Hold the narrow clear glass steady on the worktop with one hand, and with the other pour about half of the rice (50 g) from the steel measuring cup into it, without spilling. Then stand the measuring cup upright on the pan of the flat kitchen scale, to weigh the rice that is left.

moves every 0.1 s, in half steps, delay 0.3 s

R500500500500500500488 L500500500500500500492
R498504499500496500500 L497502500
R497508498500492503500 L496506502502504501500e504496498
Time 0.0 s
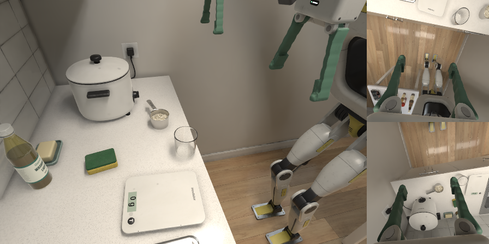C540 R531551439500600500523500403124e575461497 L565552344500600500477500597124e614469292

R492516494502484507500 L490514503505508504500e509494494
R487526490502472511500 L486518505508512503500e502508487
R484538485503460515500 L480528507511516506500e493530477
R479546481505448519500 L471536508514522508500e492538471
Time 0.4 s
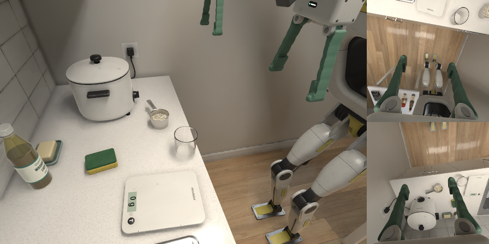C540 R530552439498600500528501404112e575461497 L564553345499600501479499598116e614468292

R476556479510440520500e478526493 L466546509516526509500e493540467
R471558478513438522500e473530489 L462552511518530513500
R470560477515436524500e475528483 L458556513518532516500
R473558477517436523500e472534481 L458556513518534516500
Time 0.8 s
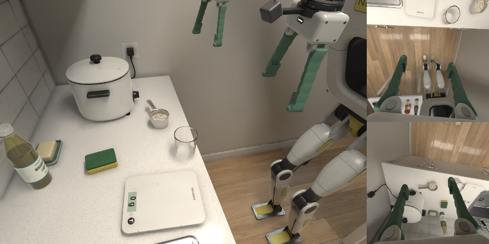C540 R526561436486599502558509419112e573463496 L559560346496599510493490599116e613473287

R474560478522438524500e471536475 L458558513517534518500
R473560477523438525500e474532468 L456556514517532521500
R473560477527438523500e471542463 L458558513517532521500
R471556478530440523500e473542457 L456556512517532523500
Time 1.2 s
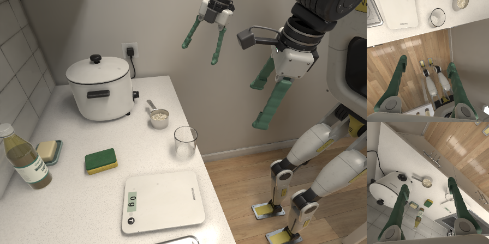C540 R520574431468595503585530457112e567470492 L550572349489596524520478596116e612483281

R473562479533442523500e476540446 L458558513517530523500
R471556478535444524500e476544449 L455554513516530525500
R474558478537446521500e474556448 L458558513515530527500e499534492
R474560478541448521500e478558443 L458558513515528527500e495562486
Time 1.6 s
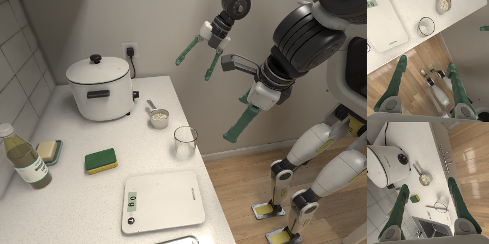C540 R514588426450587504587549507112e561479484 L541585352483590539546472584116e610496275

R473558479543448523500e480568444 L458554513514526528500
R474560478546450522500e486568436 L460560510513526530500
R471556475547454524500e490570434 L456552512513526532500
R474558478549456522500e494578435 L459556514513524530500
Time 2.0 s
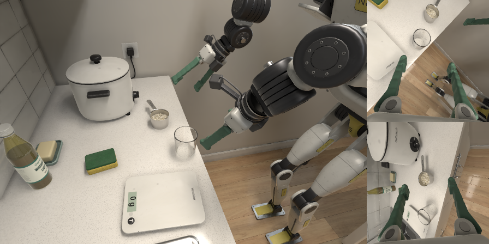C540 R508601421435576505565552555112e556490472 L531598355477581554569474568116e609507273

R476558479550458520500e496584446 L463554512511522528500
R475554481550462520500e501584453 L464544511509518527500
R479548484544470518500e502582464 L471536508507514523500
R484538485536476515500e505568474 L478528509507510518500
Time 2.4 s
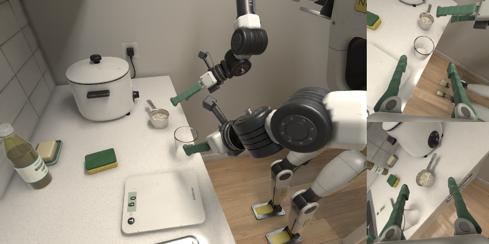C540 R502613416422563505532533589112e553506458 L522610358472570566585486551116e607522273

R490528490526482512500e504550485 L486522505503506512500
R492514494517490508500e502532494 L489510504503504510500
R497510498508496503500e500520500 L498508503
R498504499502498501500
